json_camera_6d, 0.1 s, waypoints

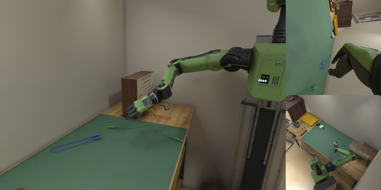R -67 112 889, -70 54 46, -47 12 -87, 10, tips 15 30 124, 15 65 125, 7 44 74, -10 40 66. Base. Camera 478, 1 -96 -28
{"arm": {"position": [-0.067, 0.112, 0.889], "rotation": [0.529, 0.831, -0.172, -0.473, 0.121, -0.873], "gripper": 0.010, "thumb": [0.015, 0.030, 0.124], "index": [0.015, 0.065, 0.125], "middle": [0.007, 0.044, 0.074], "ring": [-0.010, 0.040, 0.066]}, "base": [0.000, 0.000, 0.000]}

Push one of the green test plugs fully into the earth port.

{"arm": {"position": [-0.105, 0.105, 0.906], "rotation": [0.503, 0.859, -0.092, -0.444, 0.165, -0.881], "gripper": 0.010, "thumb": [0.015, 0.030, 0.124], "index": [0.016, 0.064, 0.126], "middle": [0.007, 0.044, 0.074], "ring": [-0.010, 0.040, 0.066]}, "base": [0.000, 0.000, 0.000]}
